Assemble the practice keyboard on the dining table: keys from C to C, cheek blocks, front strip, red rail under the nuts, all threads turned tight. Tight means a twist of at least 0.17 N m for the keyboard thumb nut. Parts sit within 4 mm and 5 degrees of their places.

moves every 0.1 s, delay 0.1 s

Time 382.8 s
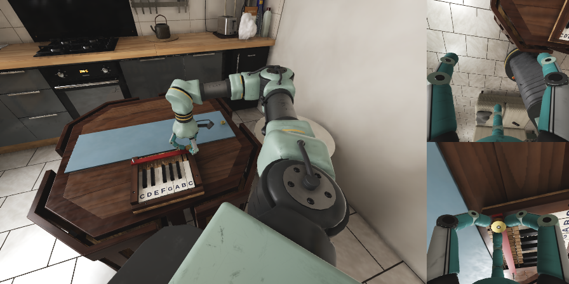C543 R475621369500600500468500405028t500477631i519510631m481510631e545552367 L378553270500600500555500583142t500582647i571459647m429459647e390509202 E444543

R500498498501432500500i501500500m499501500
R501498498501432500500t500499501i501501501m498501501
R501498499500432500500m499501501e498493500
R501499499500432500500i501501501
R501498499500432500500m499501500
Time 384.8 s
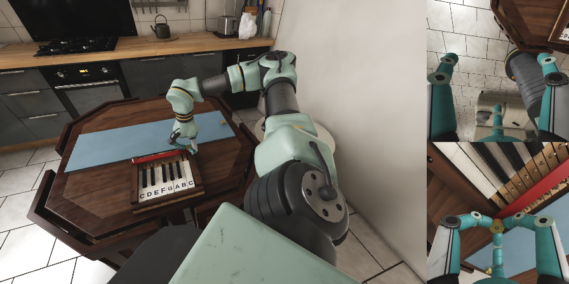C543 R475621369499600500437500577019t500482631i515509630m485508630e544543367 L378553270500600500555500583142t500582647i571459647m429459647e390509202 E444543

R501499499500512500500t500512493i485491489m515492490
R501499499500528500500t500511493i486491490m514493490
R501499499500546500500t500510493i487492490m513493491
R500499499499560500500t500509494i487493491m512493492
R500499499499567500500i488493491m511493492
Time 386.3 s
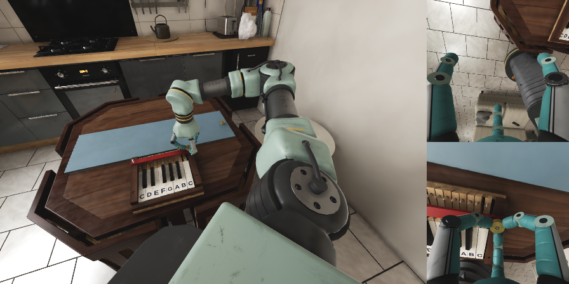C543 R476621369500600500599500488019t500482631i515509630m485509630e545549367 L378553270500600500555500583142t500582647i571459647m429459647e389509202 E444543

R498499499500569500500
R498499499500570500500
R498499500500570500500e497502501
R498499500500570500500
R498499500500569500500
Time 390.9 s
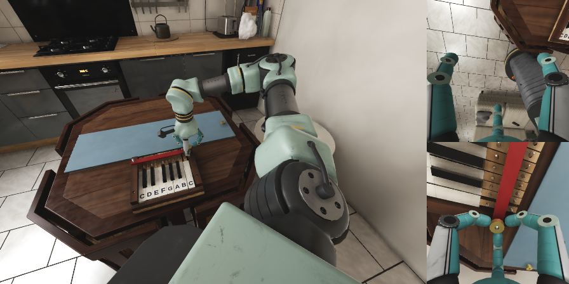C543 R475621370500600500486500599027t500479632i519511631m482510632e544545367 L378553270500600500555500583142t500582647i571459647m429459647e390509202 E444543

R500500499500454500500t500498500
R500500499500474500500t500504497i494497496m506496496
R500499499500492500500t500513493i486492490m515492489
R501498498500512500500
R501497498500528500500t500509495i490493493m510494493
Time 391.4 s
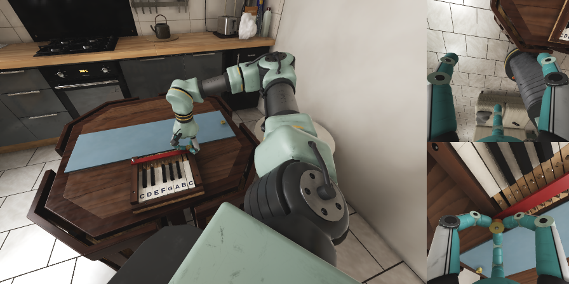C543 R475622370500600500431500572018t500481631i514509631m486508631e544544367 L378553270500600500555500583142t500582647i571459647m429459647e390509202 E444543

R500497498500546500500t500508496i492494494m508494494e497501501
R500498498500560500500t500507496i492495495m507494495
R500498498501567500500t500506497i493496496m506494496
R500498498501569500500
R500498498500570500500
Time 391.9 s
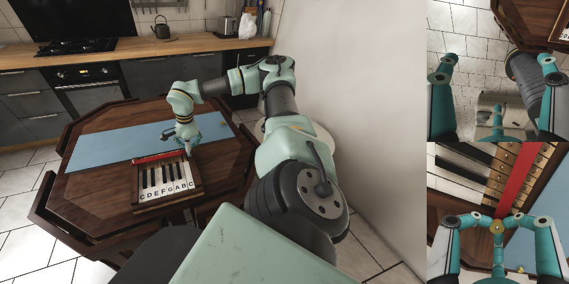C543 R476623369500600500495500600018t500482632i514509631m487509631e544546367 L378554270500600500555500583142t500582647i571459647m429459647e389510201 E444543

R500498498500570500500i494495496m506494495e499502500
R499498498500570500500t500505497i495496497m505495496
R499498498500570500500i496496497
R499498498500570500500t500504498m504495497
R499498499500570500500
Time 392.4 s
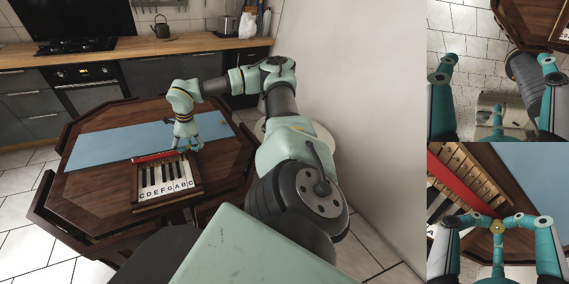C543 R476621369500600500587500550019t500482631i514510631m486509632e545547367 L378553270500600500555500583142t500582647i571459647m429459647e390509202 E444543

R499498499500570500500
R498498499500570500500
R498498499500569500500i495496497
R498498499500569500500e496502501
R498498500500570500500
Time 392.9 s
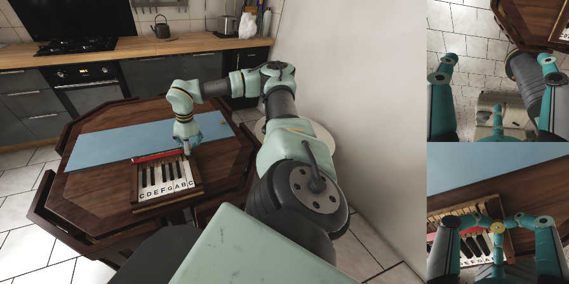C543 R475621369500600499584500446019t500482632i515510631m486509632e545550367 L378553270500600500555500583142t500582647i571459647m429459647e390509202 E444543

R498498500500570500500
R499498500500570500500
R499498500500570500500
R499498501500570500500
R499498501500570499500
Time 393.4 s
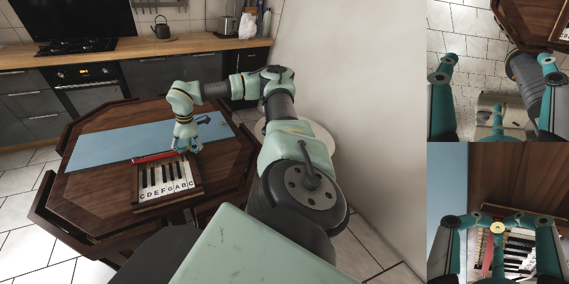C543 R475622369499600500490499400019t500482632i515509632m487509632e545553367 L378554270500600500555500583142t500582647i571459647m429459647e389510202 E444543

R500498501500570499500e497503502
R500498500500570500500
R500498500500570500500
R500498500500568500500
R501498500500559500500
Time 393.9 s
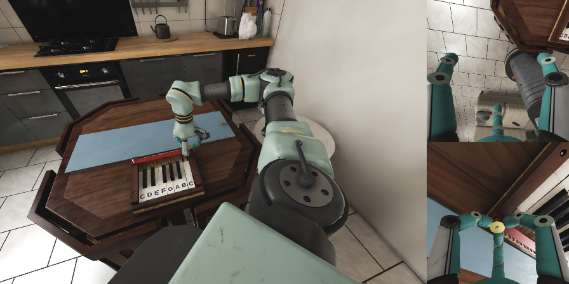C543 R475622369500600500407500463019t500481632i515509632m487509631e546555367 L378554270500600500555500583142t500582647i571459647m429459647e390510202 E444543

R501498499500546500500
R501498499500528500500i494498496m502496497
hold
hold
Rt500505497m504495497
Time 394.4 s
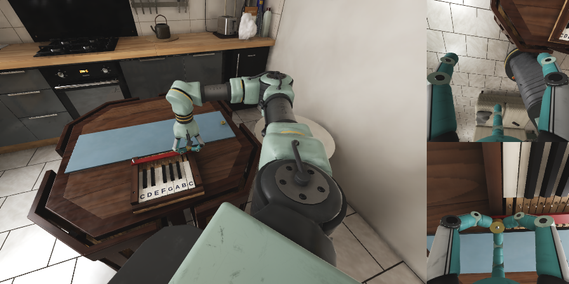C543 R475622369500600500404500526019t500481632i515509631m486509631e546557367 L378554270500600500555500583142t500582647i571459647m429459647e390510202 E444543

Ri494497497
Rt500504497i495497497m504496497
R500497499500499500500t500501499i498499499m501499499
R500497499500496500500t500499500i501500500m499500500
R500497499501485500500t500498500i502501500m498501500e497496501
R500497499501471500500t500497500i503502500m497502500
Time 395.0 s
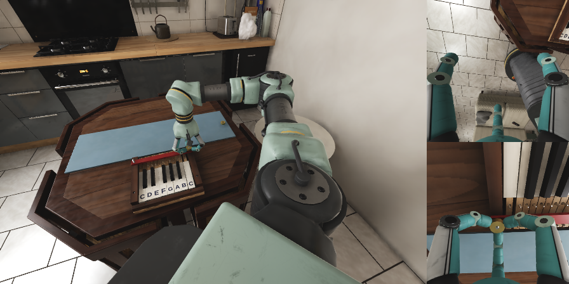C543 R475622369500600500403500523021t500480632i516510632m486509632e546557367 L378554270500600500555500583142t500582647i571459647m429459647e390510202 E444543

R500498499500454500500t500497500m497502500
R500499498500441500500t500497500i502501500
R500499498500433500500t500499500m497501500
R500498498500431500500i502500500e497493501 Le501501503
R500498498500430500500m497501501
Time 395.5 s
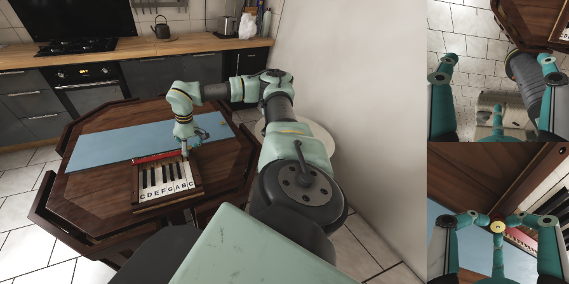C543 R475622369500600500416500446029t500476632i519512632m482511632e546555367 L378554270500600500555500583142t500582647i571459647m429459647e389510202 E444543

R500498498501430500500i501500501
R500498498501430500500i501500501
R501498498500430500500
R501498498500431500500
R501499499500431500500e497493500
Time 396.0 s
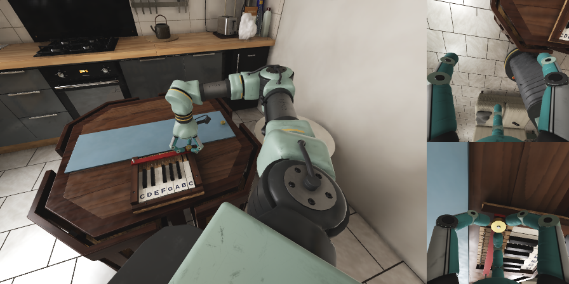C543 R475621369500600500510500401031t500476632i520512633m479512633e545552367 L378553270500600500555500583142t500582647i571459647m429459647e390509202 E444543

R501499499501430500500
R500498499501430500500
R500498498500430500500
R500498499500431500500
R501498499500430500500
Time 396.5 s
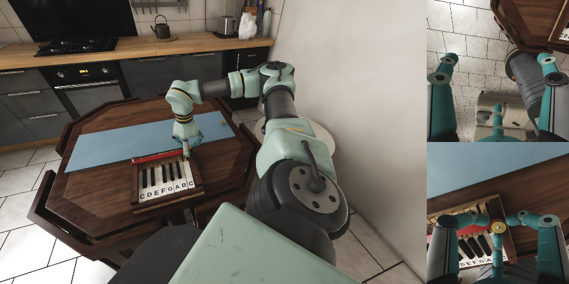C543 R475622369500600500593500463031t500476632i521512633m479512633e545550367 L378553270500600500555500583142t500582647i571459647m429459647e390509202 E444543

R501499499500430500500e499493500
R501498499500430500500
R501498499500431500500
R501498499500431500500
R501499499500430500500
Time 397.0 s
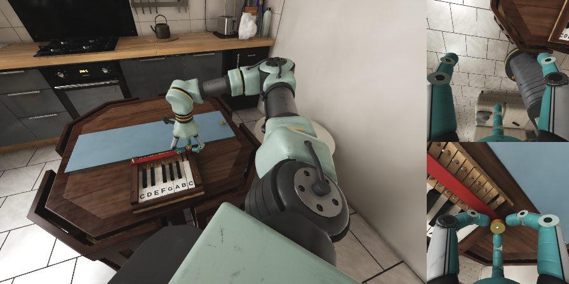C543 R476621369500600500575500566031t500476632i521512633m479512633e545547367 L378553270500600500555500583142t500582647i571459647m429459647e390509202 E444543

R500499499500430501500t500503499i496498498m503498498
R500498499500430501500t500502501i499499500m502499500e496492500
R500498500501431500500t500503499i496498498m504498498
R500498499501432500500t500502501i498499501m502499501
R500499499501441500500t500504501i497498501m503498501
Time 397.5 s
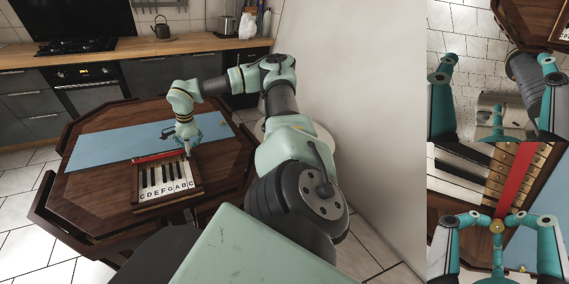C543 R475622369500600500476500597025t500479632i518510632m482510631e544545367 L378553270500600500555500583142t500582647i571459647m429459647e390509202 E444543

R500499499500454500500t500501499i498499499m502499499
R500499499500474500500t500507495i490495493m509494493
R500499500500492500500t500510493i486492490m514492490
R500499499500512500500t500510494
R501498499500528500500m511494493
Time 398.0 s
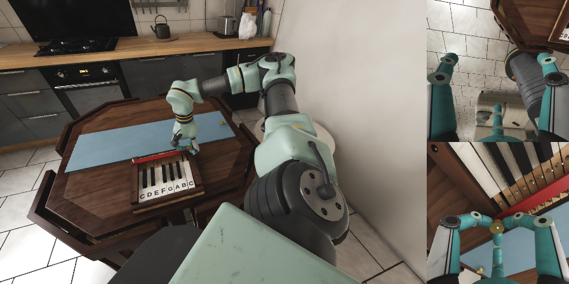C543 R475622369500600500432500574018t500481631i514508631m486508630e544544367 L378553270500600500555500583142t500582647i571459647m429459647e390509202 E444543

R501498499500546500500i489494493
R501498499500560500500t500505497i494497496m505496497
R501498498500567500500t500505498i494497497m504496498e497504501
R501498498500569500500t500505497i493496496m505495497
R500498498500570500500t500506497i492496495m506494496
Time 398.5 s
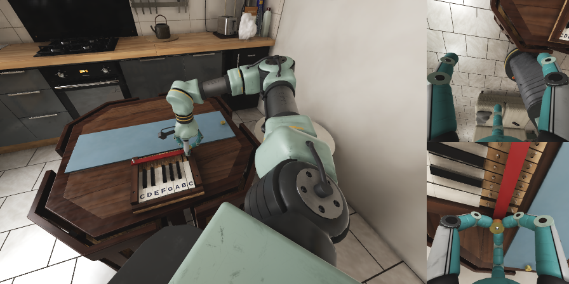C543 R476622369500600500506500600019t500481631i515508631m486509631e544547367 L378554270500600500555500583142t500582647i571459647m429459647e390510202 E444543

R500499498500570500500t500506496m507494494
R500498498500570500500m507494495
R500498498500570500500t500505497i493496496m506494496e499502500
R499498498500570500500
R499498498500570500500
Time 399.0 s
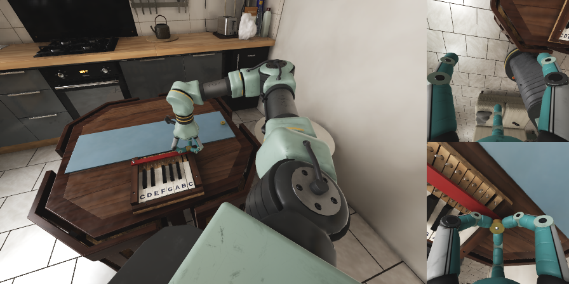C543 R476622369500600500592500540019t500482631i515508631m486509631e545548367 L378554270500600500555500583142t500582647i571459647m429459647e389509202 E444543

R499498498500570500500
R498498498500570500500
R498498498500569500500
R498498499500569500500
R498498499500570500500e496504501
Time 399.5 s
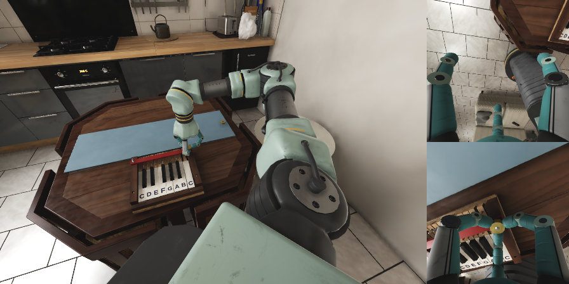C543 R476621369500600500577500437019t500482631i515509631m486509631e545550367 L378553270500600500555500583142t500582647i571459647m429459647e390509202 E444543

R498498499500570500500m505494496
R498498500500570500500
R498498500500569500500
R498498500500570500500e496502500
R499498501501570500500
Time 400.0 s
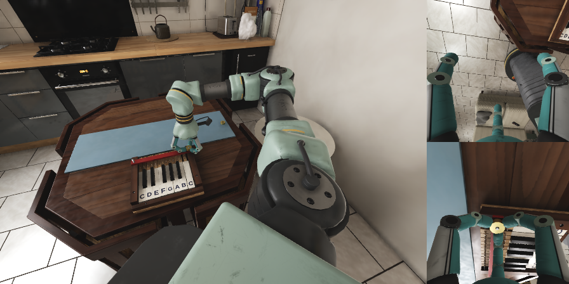C543 R475622369500600499479499402019t500482631i515508631m486509631e545553367 L378553270500600500555500583142t500582647i571459647m429459647e389509202 E444543

R499498501500570500500
R499498501500570500500
R499498501500570500500
R500498501500568500500
R500498500500559500500
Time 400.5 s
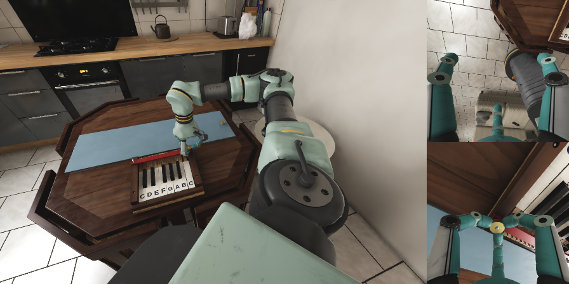C543 R475622369500600500403500474019t500481631i515508631m486508631e546555367 L378553270500600500555500583142t500582647i571459647m429459647e390509202 E444543

R500498500500546500500
R500498500500528500500
hold
hold
hold
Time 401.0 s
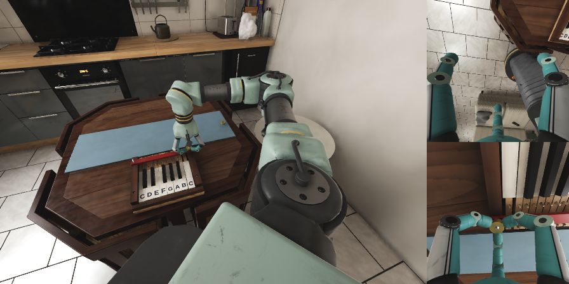C543 R475622369500600500404500527019t500481632i515508631m486508631e546557367 L378553270500600500555500583142t500582647i571459647m429459647e390509202 E444543

R500497500500499500500t500504498i495497496m503496497
R500497500500495500500t500501499i498499499m501499499
R500497499501484500500t500499500i501500500m499500500
R500497499501470500500t500498500i501501500m498501500e498495501
R500497499501453500500t500497500i502502500m497502500
R500498499500440500500i503502500
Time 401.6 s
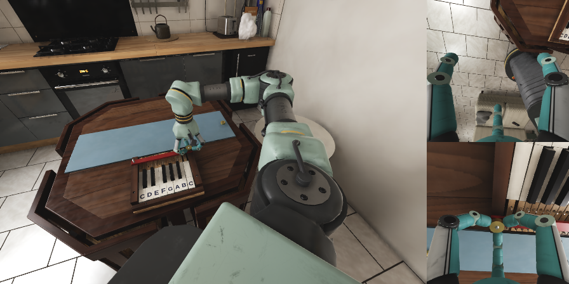C543 R475622369500600500400500504023t500478632i517509632m484509631e546556367 L378554270500600500555500583142t500582647i571459647m429459647e390509202 E444543

R500499498500432500500
R500499498500430500500i502501500m498501500
R500498498500429500500m497501501e497493501 Le501501503
R501498498500429500500i501501500
R501498498500429500500m498501501
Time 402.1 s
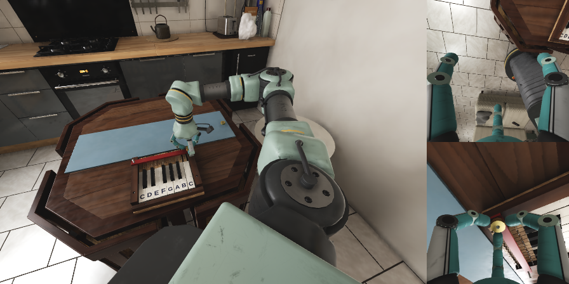C543 R475622369500600500448500415029t500477632i520511632m481511631e545554367 L378554270500600500555500583142t500582647i571459647m429459647e390509202 E444543

R501498498501430500500t500499501i501501501
R500498499501430500500
R500499499501430500500e497493500
R500498499500429500500
R501498498500429500500
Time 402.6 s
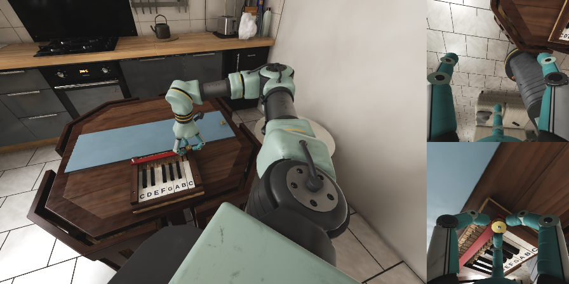C543 R475621369500600500553500415032t500476633i521512633m480512632e545551367 L378553270500600500555500583142t500582647i571459647m429459647e390509202 E444543

R501498499500430500500
R501499499500430500500
R501499499500430500500
R501498499500429500500e498492500
R501498499501429500500
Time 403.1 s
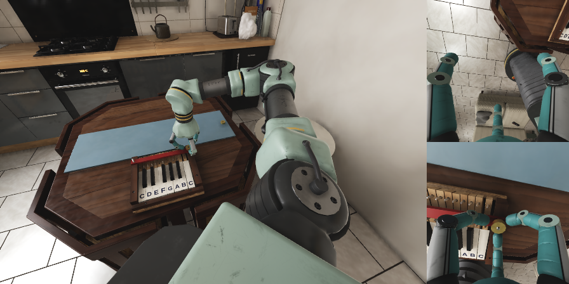C543 R475621369500600500600500509032t500476633i521512633m480512632e545549367 L378553270500600500555500583142t500582647i571459647m429459647e390509202 E444543

R500498499501429501500
R500498499500430500500
R500498499500430500500t500501500
R500498500500430500500t500503499i496498498m503498499
R501499499500430500500t500502500i498499500m501499501e497492500
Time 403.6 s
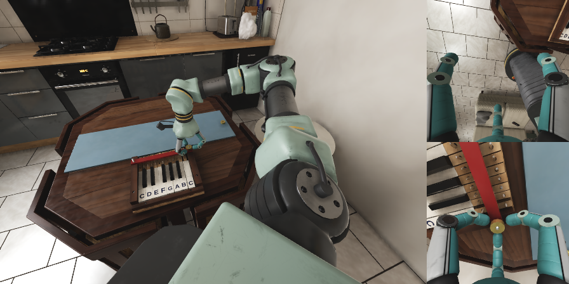C543 R475621369500600500536500593031t500476633i521512633m480512632e544546367 L378553270500600500555500583142t500582647i571459647m429459647e390509202 E444543

R500499499500430500500t500503498i496498498m504498498
R500498499501431500500t500502500i498499501m502499501
R500499499501440500500t500504501i496498501m504498501
R500499499500453500500t500503501i497498501
R500499499500473500500t500501499i498499499m502499499
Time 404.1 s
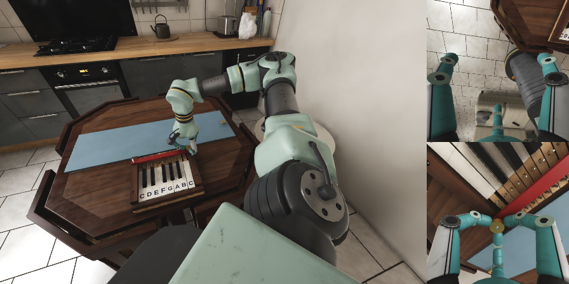C543 R475621369500600500439500579022t500480633i516510633m484509633e544544367 L378553270500600500555500583142t500582647i571459647m429459647e390509202 E444543

R500499500500492500500t500506495i491495493m509495493
R501499499500512500500t500512492i485491487m516491487
R501499499500529500500t500512492i485491487
R501498499500547500500t500513492i484491487m516491487
R501498499500559500500t500509495i488494492m510492492
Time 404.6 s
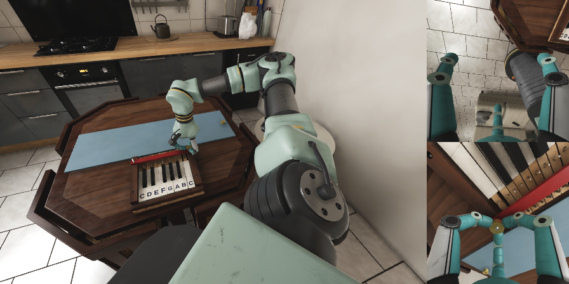C543 R476622369500600500444500583018t500482631i515508631m487509631e544544367 L378553270500600500555500583142t500582647i571459647m429459647e390509202 E444543

R500497498500567500500t500508495i489494493m508493493e498503501
R500497498500569500500t500509495i487493492m510491492
R500498498500570500500t500510494i486493490m512490491
R500498498500570500500t500512492i484492488m514489488
R500498498500570500500t500511493i485492489m514490489
